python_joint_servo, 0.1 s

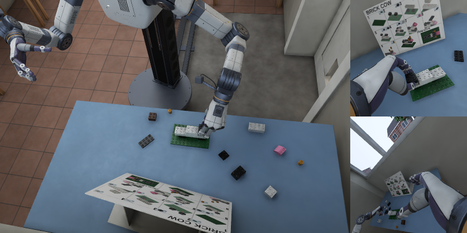R joints 36 18 -8 112 75 -72 60, 539 -48 341, -19 96 -19, 98 19 -3, 96, tips 15 -12 123, 21 106 124, 4 106 125, -13 107 122, -28 104 102. L joints -28 46 45 109 68 -66 11, 407 536 87, 16 -29 -94, -94 -33 -6, 26, tips 15 -24 124, 24 -65 125, 7 -65 124, -10 -42 56, -22 -42 51. Torso joints 615. Base. Camera 838 742 1002, -40 -31 -86, -48 87 -9
right.servo_j([0.625, 0.309, -0.132, 1.949, 1.311, -1.253, 1.040])
right.gripper.move(0.096)
right.move_thumb(0.015, -0.012, 0.123)
right.move_index(0.021, 0.106, 0.124)
right.move_middle(0.004, 0.106, 0.125)
right.move_ring(-0.013, 0.107, 0.122)
right.move_little(-0.028, 0.104, 0.102)
left.servo_j([-0.488, 0.810, 0.786, 1.900, 1.189, -1.145, 0.190])
left.gripper.move(0.026)
left.move_thumb(0.015, -0.024, 0.124)
left.move_index(0.024, -0.065, 0.125)
left.move_middle(0.007, -0.065, 0.124)
left.move_ring(-0.010, -0.042, 0.056)
left.move_little(-0.022, -0.042, 0.051)
torso.move(0.615)
base.move(0.000, 0.000, 0.000)

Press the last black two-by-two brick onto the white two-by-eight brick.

left.servo_j([-0.486, 0.795, 0.765, 1.886, 1.178, -1.123, 0.174])
left.gripper.move(0.011)
left.move_thumb(0.018, -0.053, 0.114)
left.move_index(0.022, -0.052, 0.120)
left.move_middle(0.006, -0.053, 0.119)
left.move_ring(-0.011, -0.042, 0.056)
